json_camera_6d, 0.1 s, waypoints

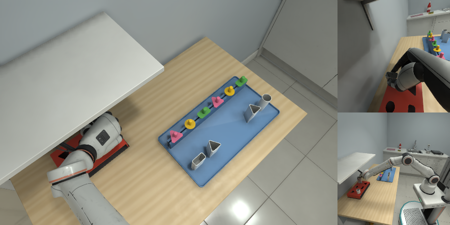R -268 27 784, -45 -15 88, 76 -58 28, 9, tips 21 43 177, 22 84 179, 9 62 97, -14 58 86, -31 57 78. Base. Camera 839, -2 -46 -89
{"arm": {"position": [-0.268, 0.027, 0.784], "rotation": [-0.472, -0.797, -0.377, 0.761, -0.584, 0.282], "gripper": 0.009, "thumb": [0.021, 0.043, 0.177], "index": [0.022, 0.084, 0.179], "middle": [0.009, 0.062, 0.097], "ring": [-0.014, 0.058, 0.086], "little": [-0.031, 0.057, 0.078]}, "base": [0.000, 0.000, 0.000]}

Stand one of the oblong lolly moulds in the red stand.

{"arm": {"position": [-0.267, 0.029, 0.788], "rotation": [-0.473, -0.798, -0.375, 0.761, -0.584, 0.283], "gripper": 0.000, "thumb": [0.022, 0.048, 0.176], "index": [0.023, 0.080, 0.177], "middle": [0.009, 0.062, 0.097], "ring": [-0.015, 0.058, 0.086], "little": [-0.030, 0.057, 0.078]}, "base": [0.000, 0.001, 0.000]}
